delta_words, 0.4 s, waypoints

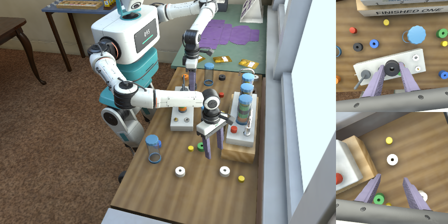R 133 845 704, 9 99 -10, -76 0 -65, 64. L 69 762 1062, 0 100 0, -19 0 -98, 41. Base. Camera 946, -5 66 75, 100 7 0

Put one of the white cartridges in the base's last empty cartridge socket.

R right 40 down 50 near 44 tipnear 2 cw 1 tipright 2 L left 57 down 3 near 20 tipaway 0 close 39 B500500500
